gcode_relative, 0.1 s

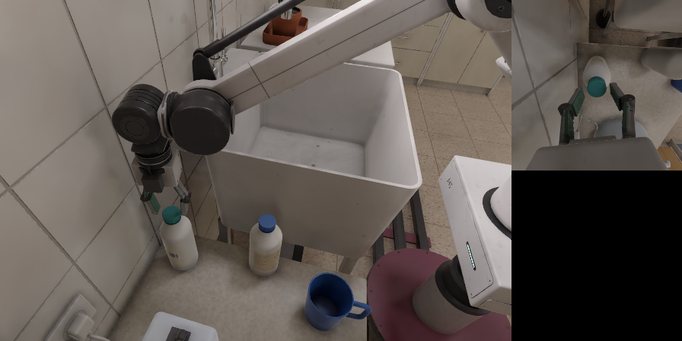R 814 191 217, 1 0 -100, -97 -23 -1, 52. Camera 538 527 735, 17 -69 -70, -97 -26 3

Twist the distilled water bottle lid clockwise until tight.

G91 G1 X0.0 Y0.0 Z0.0 A0.0 B0.0 C3.5 S11.7
